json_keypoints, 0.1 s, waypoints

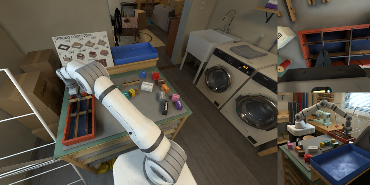R 632 383 96, 0 -2 -100, -100 3 0, 4. Base. Camera 0 127 715, 65 -20 -73, -30 -95 0
{"arm": {"points": [631.5, 384.6, 215.5, 643.8, 382.3, 95.6, 619.9, 382.9, 95.5]}, "base": [0.0, 0.0, 0.000]}

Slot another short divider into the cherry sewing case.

{"arm": {"points": [633.1, 384.1, 210.6, 643.7, 381.8, 90.6, 623.5, 382.4, 90.5]}, "base": [0.2, 0.0, 0.000]}
